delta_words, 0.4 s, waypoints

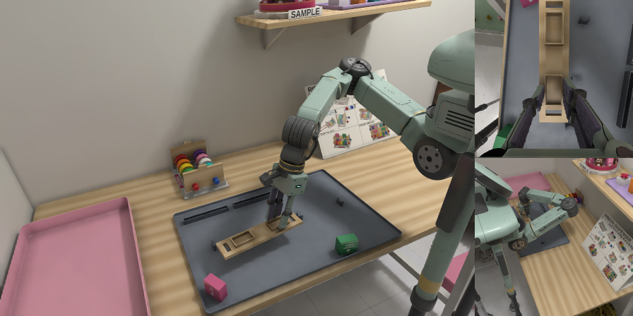R 71 575 641, -22 97 -12, -47 0 88, 32. Base. Camera 668, -4 51 86, 100 7 0

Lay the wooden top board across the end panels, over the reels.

R left 69 up 37 away 81 cw 27 close 9 B500500500
